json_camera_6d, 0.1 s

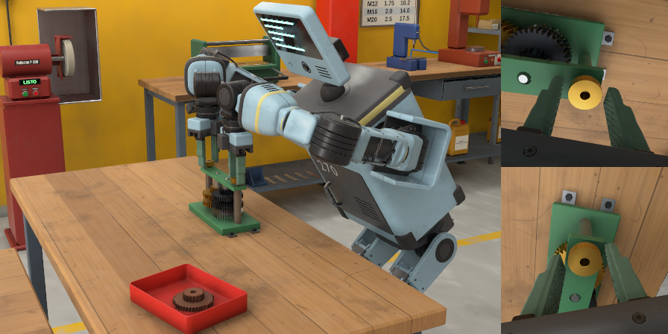R -115 -20 1928, 0 96 27, 64 -21 74, 42. L -34 25 1769, 1 96 27, 37 25 -90, 42. Base. Camera 643, 0 -96 -27
{"right": {"position": [-0.115, -0.020, 1.928], "rotation": [-0.765, -0.168, 0.621, 0.644, -0.205, 0.737], "gripper": 0.042}, "left": {"position": [-0.034, 0.025, 1.769], "rotation": [0.930, -0.106, 0.351, 0.367, 0.247, -0.897], "gripper": 0.042}, "base": [0.000, 0.000, 0.000]}

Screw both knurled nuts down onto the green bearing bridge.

{"right": {"position": [-0.115, -0.019, 1.928], "rotation": [-0.974, -0.054, 0.220, 0.226, -0.260, 0.939], "gripper": 0.042}, "left": {"position": [-0.034, 0.025, 1.769], "rotation": [0.669, -0.206, 0.715, 0.744, 0.175, -0.645], "gripper": 0.042}, "base": [0.000, 0.000, 0.000]}
